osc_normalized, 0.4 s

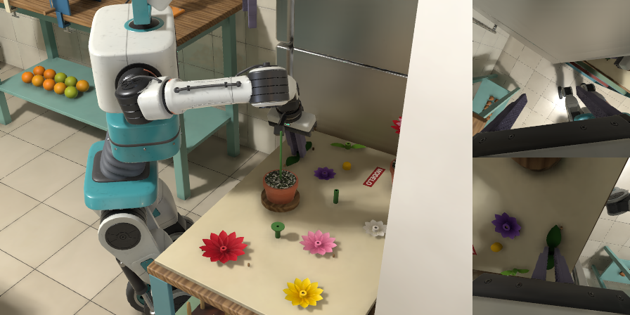R 476 -31 853, 22 27 -94, -78 62 0, 15. L 378 287 1155, 0 0 -100, 0 -100 0, 128. Base. Camera 145 -1532 1890, 8 82 -57, 99 -12 -3

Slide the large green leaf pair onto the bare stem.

[-0.058, -0.076, 0.273, 0.000, 0.000, 0.000, 0.82, 0.000, 0.000, 0.000, 0.000, 0.000, 0.000, -1.00, 0.000, 0.000, 0.000]
